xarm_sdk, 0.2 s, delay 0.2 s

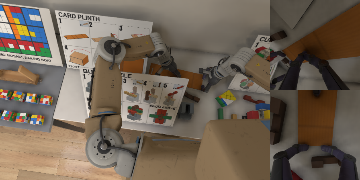R 454 -63 800, 0 14 -99, 100 2 0, 31, tips 0 -24 130, 0 24 130. L 464 97 814, 8 -44 -89, 48 80 -36, 0, tips 0 -25 137, 0 -31 157. Base. Camera 52 216 1691, 29 6 -95, 25 -97 1
right.set_servo_cartesian([453.7, -62.5, 800.3, -179.9, -8.3, 91.0])
right.set_gripper_position(210)
right.move_thumb(0.0, -24.3, 130.0)
right.move_index(0.0, 23.5, 130.3)
left.set_servo_cartesian([464.3, 96.8, 813.6, -158.3, 16.1, 155.2])
left.set_gripper_position(0)
left.move_thumb(0.0, -24.5, 137.3)
left.move_index(0.0, -31.5, 156.5)
base.move(0.0, 0.0, 0.0)

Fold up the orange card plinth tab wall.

right.set_servo_cartesian([453.5, -51.2, 819.3, -179.7, -13.7, 90.8])
right.set_gripper_position(225)
right.move_thumb(0.0, -25.0, 130.6)
right.move_index(0.0, 25.4, 131.7)
left.set_servo_cartesian([464.0, 96.6, 805.4, -159.9, 16.0, 155.1])
left.move_thumb(0.0, -32.6, 129.4)
left.move_index(0.0, -2.5, 152.6)
base.move(0.2, 0.0, 0.0)
